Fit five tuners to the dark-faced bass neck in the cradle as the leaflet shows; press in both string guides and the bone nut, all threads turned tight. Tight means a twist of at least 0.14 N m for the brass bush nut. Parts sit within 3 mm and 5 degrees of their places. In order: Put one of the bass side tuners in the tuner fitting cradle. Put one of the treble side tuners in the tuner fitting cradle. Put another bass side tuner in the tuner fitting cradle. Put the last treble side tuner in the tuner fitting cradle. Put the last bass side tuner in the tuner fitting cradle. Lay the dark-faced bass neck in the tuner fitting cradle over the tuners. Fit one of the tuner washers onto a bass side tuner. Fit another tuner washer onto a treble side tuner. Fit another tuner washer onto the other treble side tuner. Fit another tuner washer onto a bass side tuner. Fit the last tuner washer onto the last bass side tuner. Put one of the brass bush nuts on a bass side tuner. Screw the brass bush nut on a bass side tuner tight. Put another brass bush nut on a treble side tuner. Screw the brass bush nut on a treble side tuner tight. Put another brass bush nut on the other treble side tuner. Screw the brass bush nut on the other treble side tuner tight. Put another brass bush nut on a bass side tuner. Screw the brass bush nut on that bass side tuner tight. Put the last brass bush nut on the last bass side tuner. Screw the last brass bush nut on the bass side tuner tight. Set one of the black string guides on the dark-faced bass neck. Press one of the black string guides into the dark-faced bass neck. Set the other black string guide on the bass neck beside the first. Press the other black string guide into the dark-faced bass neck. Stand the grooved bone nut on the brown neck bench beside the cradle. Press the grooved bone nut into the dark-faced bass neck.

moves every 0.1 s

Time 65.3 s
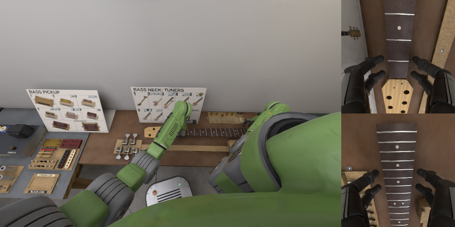C557 R627683335500600500499500400078t518453647i518547647m482547647r482453647e570615283 L512683336500600500499500400057t518537646i518463646m482464646r482537646e471625271 E484557

R499512499t500507500i500493500m500494500r500507500 L500512499t500493500i500507500m500506500r500494500
Rt500502500i500498500m500499500r500502500 Lt500496500i500504500m500503500r500497500
R499499499t500510499i500484499m500484499r500515499 Lt500490498i500515497m500515498r500485498
R499499498t500502500i500497500m500497500r500503500 Lt500498500i500502500m500502500r500498500
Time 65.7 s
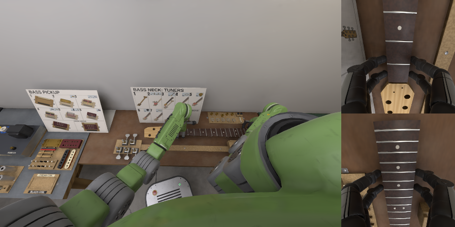C557 R627686335500600500499500400068t518458647i518542647m482542647r482459647e569616283 L512686336500600500499500400046t518531646i518469646m482469646r482531646e471626270 E484557

Rt500505500i500501500m500495500r500505500 Lt500501501m500504501r500496501
Rt500508499i500488498m500488498r500513498 L499499499t500491498i500514497m500513497r500487497
Rt500521496i500470493m500471493r500530493 L499500499t500477493i500532489m500531489r500469489
Rt500532491i500455485m500456484r500545484 Lt500467486i500545478m500544478r500456478
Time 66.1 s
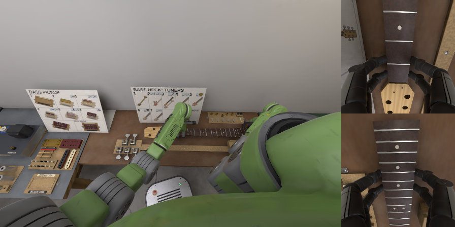C557 R627687335500600500499500400062t518461646i518539646m482538646r482462646e570616283 L512686336500600500499500400042t518530646i518472646m482472646r482529646e471626270 E484557

Rt500530492i500457486m500458486r500543485 Lt500469488i500542480m500541480r500458480
Rt500526494i500463489m500463489r500537489 Lt500472489i500539482m500539482r500460482
Rt500522495i500468492m500468492r500532491 L499499499t500474490i500537484m500537484r500463484
Rt500519496i500472494m500472494r500528493 Lt500475491i500536485m500535485r500465485
Rt500517497i500475495m500475495r500526495 Lt500476491i500535486m500534486r500466486
Rt500516497i500476495m500476495r500525495 Li500534486
Rr500524495
R498498498m500477495 Lm500533486
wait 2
R498498499
hold
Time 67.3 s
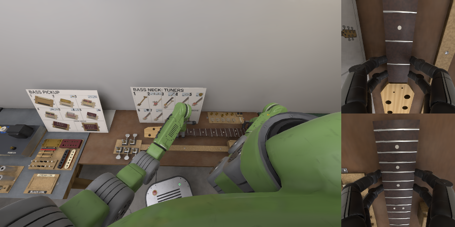C557 R626687335500600500499500400061t518461646i518539646m482538646r482462646e569616283 L511686336500600500499500400041t518529646i518472646m482473646r482528646e470626270 E484557

Re500510500 Le501500501
Re499516499
Re500517500 Le501499501
Re501517501 Le501497501
